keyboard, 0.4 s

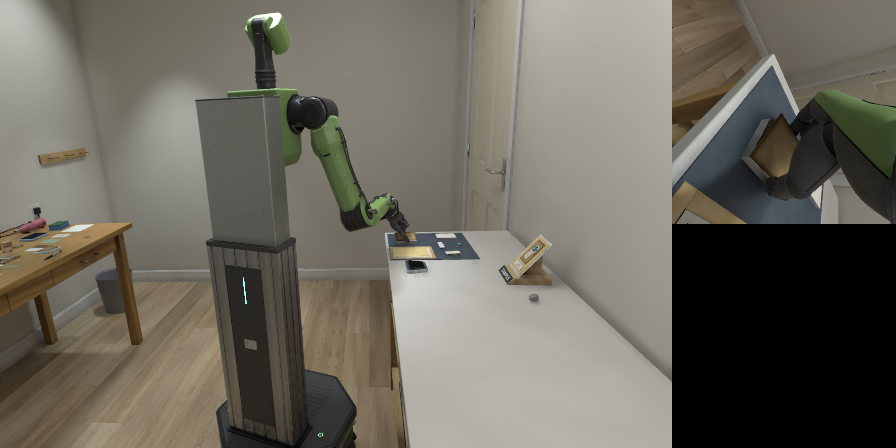R 268 539 1673, 55 84 -4, 8 0 100, 31, tips 15 15 124, 15 78 125, 6 44 69, -10 41 62. Base. Camera 561, -1 27 96, 100 4 0

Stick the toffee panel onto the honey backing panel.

> a1 z20 thumb -1 -13 0 index -1 14 0 middle 0 0 4 ring 0 -1 3
